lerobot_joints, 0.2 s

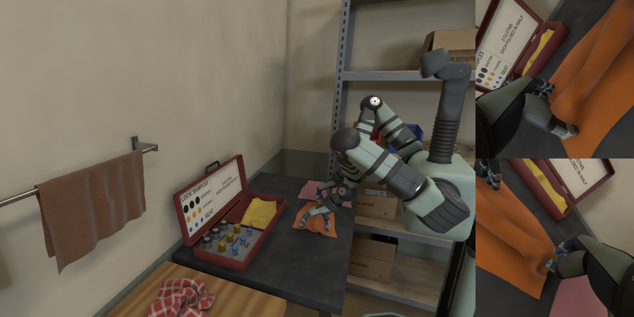R joints 141 19 34 140 42 27 12, 417 -150 36, 1 0 -100, 100 1 1, 0, tips 17 38 101, 17 51 105, 4 36 104, -11 38 102. L joints 125 0 57 128 65 23 34, 415 34 12, 2 1 -100, -100 -1 -2, 81, tips 13 6 103, 18 -89 104, 3 -89 106, -11 -90 102. Torso joints 598. Base. Camera 268 1049 616, 41 -86 -30, -90 -43 -2
{"right_j1.pos": 141.1, "right_j2.pos": 18.7, "right_j3.pos": 34.0, "right_j4.pos": 140.1, "right_j5.pos": 42.1, "right_j6.pos": 26.7, "right_j7.pos": 12.5, "right_grip.pos": 0, "right_thumb_x.pos": 16.9, "right_thumb_y.pos": 37.7, "right_thumb_z.pos": 101.3, "right_index_x.pos": 17.1, "right_index_y.pos": 50.8, "right_index_z.pos": 104.6, "right_middle_x.pos": 3.6, "right_middle_y.pos": 36.0, "right_middle_z.pos": 104.3, "right_ring_x.pos": -10.7, "right_ring_y.pos": 38.4, "right_ring_z.pos": 102.2, "left_j1.pos": 124.6, "left_j2.pos": 0.4, "left_j3.pos": 56.5, "left_j4.pos": 128.0, "left_j5.pos": 65.0, "left_j6.pos": 22.5, "left_j7.pos": 33.6, "left_grip.pos": 100, "left_thumb_x.pos": 13.4, "left_thumb_y.pos": 6.3, "left_thumb_z.pos": 103.0, "left_index_x.pos": 17.8, "left_index_y.pos": -89.0, "left_index_z.pos": 103.9, "left_middle_x.pos": 3.3, "left_middle_y.pos": -89.3, "left_middle_z.pos": 105.8, "left_ring_x.pos": -10.8, "left_ring_y.pos": -90.4, "left_ring_z.pos": 102.1, "t1.pos": 597.9, "forward.pos": 0.0, "left.pos": 0.0, "turn_left.pos": 0.0}

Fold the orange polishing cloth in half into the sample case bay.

{"right_j1.pos": 141.1, "right_j2.pos": 18.8, "right_j3.pos": 34.0, "right_j4.pos": 140.0, "right_j5.pos": 42.0, "right_j6.pos": 26.6, "right_j7.pos": 12.4, "right_grip.pos": 0, "right_thumb_x.pos": 16.4, "right_thumb_y.pos": 54.7, "right_thumb_z.pos": 92.5, "right_index_x.pos": 16.9, "right_index_y.pos": 38.5, "right_index_z.pos": 100.1, "right_middle_x.pos": 4.4, "right_middle_y.pos": 30.2, "right_middle_z.pos": 100.5, "right_ring_x.pos": -10.7, "right_ring_y.pos": 38.3, "right_ring_z.pos": 102.2, "left_j1.pos": 124.2, "left_j2.pos": 0.7, "left_j3.pos": 56.3, "left_j4.pos": 127.6, "left_j5.pos": 64.5, "left_j6.pos": 22.4, "left_j7.pos": 32.9, "left_grip.pos": 100, "left_thumb_x.pos": 13.4, "left_thumb_y.pos": 9.3, "left_thumb_z.pos": 104.0, "left_index_x.pos": 17.9, "left_index_y.pos": -89.1, "left_index_z.pos": 103.9, "left_middle_x.pos": 3.4, "left_middle_y.pos": -91.3, "left_middle_z.pos": 106.0, "left_ring_x.pos": -10.8, "left_ring_y.pos": -90.4, "left_ring_z.pos": 102.2, "t1.pos": 597.6, "forward.pos": -0.1, "left.pos": 0.2, "turn_left.pos": 0.0}
